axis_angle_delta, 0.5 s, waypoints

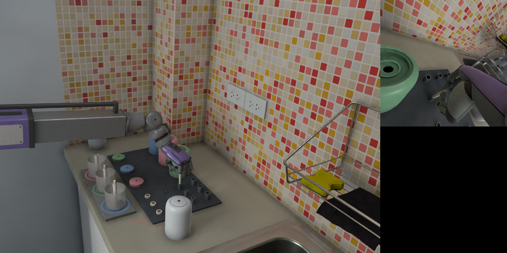R 788 -371 68, 0 0 -100, 36 -93 0, 0, tips 18 37 103, 20 56 103, 6 35 84, -8 30 76, -18 32 68. Base. Camera -36 -1105 746, 70 59 -40, 66 -75 5

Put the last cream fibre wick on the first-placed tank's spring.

position: 0.0 0.0 1.7; gripper: 0.0; thumb: 0.0 0.3 -0.1; index: 0.1 -0.5 -0.2; middle: 0.0 -0.3 -0.8; ring: 0.0 -0.2 -0.7; little: 0.2 -0.2 -0.6
base: 0.0 0.0 0.0
